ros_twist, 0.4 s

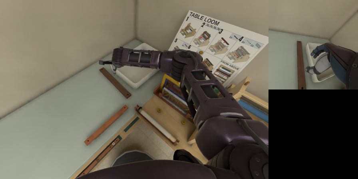R 612 20 988, 0 20 -98, 100 -8 -2, 38, tips 12 14 104, 20 65 105, 5 65 105, -9 34 55, -19 34 49. Base. Head -10 56. Camera 122 -14 1487, 55 -10 -83, -17 -99 0

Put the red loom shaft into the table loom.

twist: {linear: {x: 0.118, y: -0.044, z: 0.089}, angular: {x: 0.13, y: -0.06, z: -0.36}}
gripper: {position: 0.038}
thumb: {thumb_x: 0.000, thumb_y: 0.000, thumb_z: 0.000}
index: {index_x: 0.000, index_y: 0.000, index_z: 0.000}
middle: {middle_x: 0.000, middle_y: 0.000, middle_z: 0.000}
ring: {ring_x: 0.000, ring_y: 0.000, ring_z: 0.000}
little: {little_x: 0.000, little_y: 0.000, little_z: 0.000}
cmd_vel: {linear: {x: 0.000, y: 0.000}, angular: {z: 0.000}}
head: {pan: 0.00, tilt: 0.00}
